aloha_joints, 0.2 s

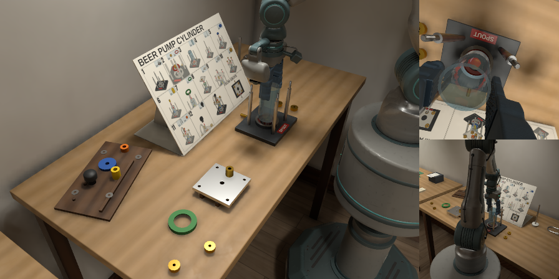R joints -32 11 125 1 44 24, 373 215 132, 0 1 -100, -12 99 1, 57. Torso joints 125. Base. Camera -114 1008 695, 52 -58 -62, -75 -66 0
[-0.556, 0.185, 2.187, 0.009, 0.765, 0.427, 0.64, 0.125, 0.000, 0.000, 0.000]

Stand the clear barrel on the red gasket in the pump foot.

[-0.556, 0.194, 2.193, 0.009, 0.751, 0.428, 0.53, 0.125, 0.000, 0.000, 0.000]
